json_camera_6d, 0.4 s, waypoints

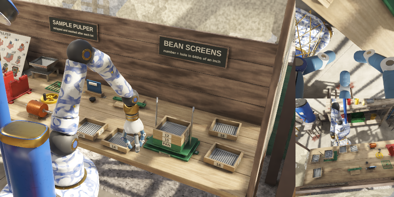R -55 221 1623, 8 90 43, 96 5 -27, 34, tips 0 -25 146, 21 13 146, -22 13 146. Base. Camera 1859, 3 -88 -47
{"arm": {"position": [-0.055, 0.221, 1.623], "rotation": [0.264, -0.439, 0.859, 0.961, 0.047, -0.272], "gripper": 0.034, "thumb": [0.000, -0.025, 0.146], "index": [0.021, 0.013, 0.146], "middle": [-0.022, 0.013, 0.146]}, "base": [0.000, 0.000, 0.000]}

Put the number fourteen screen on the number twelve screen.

{"arm": {"position": [-0.096, 0.230, 1.630], "rotation": [0.047, -0.521, 0.852, 0.993, 0.119, 0.017], "gripper": 0.035, "thumb": [0.000, -0.026, 0.146], "index": [0.022, 0.013, 0.146], "middle": [-0.022, 0.013, 0.147]}, "base": [0.000, 0.000, 0.000]}
